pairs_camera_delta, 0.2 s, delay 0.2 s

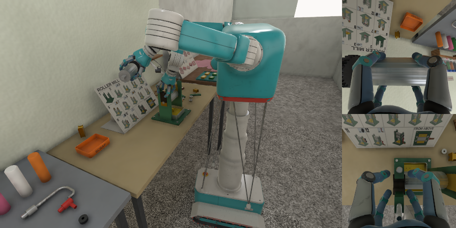R -40 -129 1088, -31 71 63, 91 4 40, 53, tips 0 -34 123, 33 0 123, 0 33 123, -33 0 123. L -194 -196 854, -73 56 40, 41 82 -39, 73, tips 0 44 123, 45 0 123, 0 -42 123, -43 0 123. Base. Camera 619, -6 -87 -49

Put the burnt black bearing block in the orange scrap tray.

R: position x=+2 y=+16 z=+9 rotation rx=-0.1 ry=-0.1 rz=+0.1 grip=+1 thumb thumb_x=+0 thumb_y=+0 thumb_z=+0 index index_x=+0 index_y=+0 index_z=+0 middle middle_x=+0 middle_y=+0 middle_z=+0 ring ring_x=+0 ring_y=+0 ring_z=+0 | L: position x=+1 y=-2 z=-1 rotation rx=+0.4 ry=-0.1 rz=+0.1 grip=-15 thumb thumb_x=+1 thumb_y=-21 thumb_z=-5 index index_x=-36 index_y=+1 index_z=-12 middle middle_x=+10 middle_y=+32 middle_z=-11 ring ring_x=+25 ring_y=+1 ring_z=-6
